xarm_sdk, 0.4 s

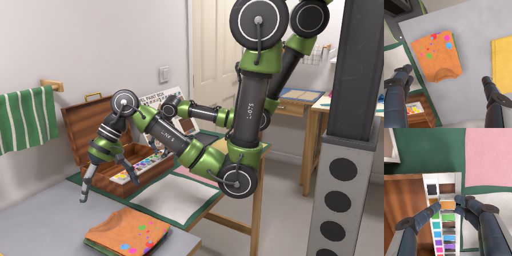R 616 -58 87, 0 0 -100, -100 -4 0, 24, tips 0 -22 146, 12 20 147, -12 19 147. L 417 400 209, 0 0 -100, 34 94 0, 126, tips 0 75 145, 12 -74 147, -12 -74 147. Base. Camera -167 873 640, 52 -78 -34, -84 -54 -2
right.set_servo_cartesian([616.0, -58.2, 87.1, 180.0, -0.2, -87.7])
right.set_gripper_position(164)
right.move_thumb(0.0, -21.6, 145.6)
right.move_index(11.5, 20.5, 146.7)
right.move_middle(-11.5, 19.3, 146.6)
left.set_servo_cartesian([417.3, 400.0, 209.3, -179.8, 0.1, 159.9])
left.set_gripper_position(850)
left.move_thumb(0.0, 75.2, 145.4)
left.move_index(11.5, -74.1, 146.5)
left.move_middle(-11.5, -74.1, 146.5)
base.move(0.0, 0.0, 0.0)

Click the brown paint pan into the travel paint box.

right.set_servo_cartesian([615.8, -58.4, 83.4, 180.0, -0.2, -87.7])
right.set_gripper_position(63)
right.move_thumb(0.0, -6.2, 140.8)
right.move_index(11.5, 6.9, 142.5)
right.move_middle(-11.5, 5.6, 141.7)
left.set_servo_cartesian([417.3, 399.8, 209.3, -179.8, 0.1, 159.9])
